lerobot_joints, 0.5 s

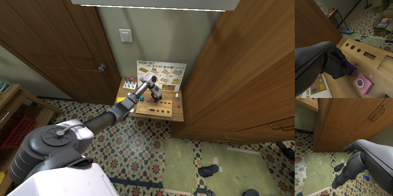R joints -41 21 129 5 -50 17, 269 -330 83, 0 0 -100, 100 0 0, 96, tips 15 -12 123, 26 105 124, 5 106 125, -16 106 122, -40 102 103. L joints 32 15 65 49 -91 -78, 563 303 97, 0 1 -100, -28 96 1, 18, tips 16 -30 124, 22 -62 125, 5 -65 125, -12 -42 56, -28 -39 51. Torso joints 539. Base. Head 45 60. Camera 207 47 856, 35 36 -87, 71 -70 0
{"right_j1.pos": -41.2, "right_j2.pos": 20.9, "right_j3.pos": 128.7, "right_j4.pos": 5.5, "right_j5.pos": -49.8, "right_j6.pos": 17.0, "right_grip.pos": 100, "right_thumb_x.pos": 15.0, "right_thumb_y.pos": -12.1, "right_thumb_z.pos": 123.1, "right_index_x.pos": 25.9, "right_index_y.pos": 105.5, "right_index_z.pos": 124.4, "right_middle_x.pos": 5.0, "right_middle_y.pos": 106.4, "right_middle_z.pos": 125.3, "right_ring_x.pos": -16.1, "right_ring_y.pos": 106.2, "right_ring_z.pos": 121.7, "right_little_x.pos": -39.7, "right_little_y.pos": 102.0, "right_little_z.pos": 103.2, "left_j1.pos": 32.2, "left_j2.pos": 15.2, "left_j3.pos": 64.9, "left_j4.pos": 49.0, "left_j5.pos": -90.6, "left_j6.pos": -77.7, "left_grip.pos": 19, "left_thumb_x.pos": 15.7, "left_thumb_y.pos": -30.2, "left_thumb_z.pos": 123.9, "left_index_x.pos": 21.8, "left_index_y.pos": -62.2, "left_index_z.pos": 124.8, "left_middle_x.pos": 5.0, "left_middle_y.pos": -64.8, "left_middle_z.pos": 125.0, "left_ring_x.pos": -11.7, "left_ring_y.pos": -42.0, "left_ring_z.pos": 55.7, "left_little_x.pos": -27.6, "left_little_y.pos": -39.5, "left_little_z.pos": 51.3, "t1.pos": 539.1, "forward.pos": 0.0, "left.pos": 0.0, "turn_left.pos": 0.0, "pan.pos": 45.3, "tilt.pos": 59.9}

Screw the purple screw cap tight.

{"right_j1.pos": -41.3, "right_j2.pos": 20.9, "right_j3.pos": 128.7, "right_j4.pos": 5.5, "right_j5.pos": -49.8, "right_j6.pos": 17.0, "right_grip.pos": 100, "right_thumb_x.pos": 15.0, "right_thumb_y.pos": -12.0, "right_thumb_z.pos": 123.1, "right_index_x.pos": 25.9, "right_index_y.pos": 105.4, "right_index_z.pos": 124.4, "right_middle_x.pos": 5.0, "right_middle_y.pos": 106.3, "right_middle_z.pos": 125.3, "right_ring_x.pos": -16.1, "right_ring_y.pos": 106.2, "right_ring_z.pos": 121.8, "right_little_x.pos": -39.7, "right_little_y.pos": 102.0, "right_little_z.pos": 103.2, "left_j1.pos": 35.8, "left_j2.pos": 14.6, "left_j3.pos": 59.2, "left_j4.pos": 48.6, "left_j5.pos": -94.0, "left_j6.pos": -85.6, "left_grip.pos": 5, "left_thumb_x.pos": 17.6, "left_thumb_y.pos": -33.8, "left_thumb_z.pos": 123.0, "left_index_x.pos": 21.8, "left_index_y.pos": -61.1, "left_index_z.pos": 124.5, "left_middle_x.pos": 5.0, "left_middle_y.pos": -62.5, "left_middle_z.pos": 124.3, "left_ring_x.pos": -11.7, "left_ring_y.pos": -43.0, "left_ring_z.pos": 55.7, "left_little_x.pos": -27.8, "left_little_y.pos": -39.3, "left_little_z.pos": 51.5, "t1.pos": 539.1, "forward.pos": 0.1, "left.pos": -0.2, "turn_left.pos": 0.0, "pan.pos": 45.3, "tilt.pos": 59.9}
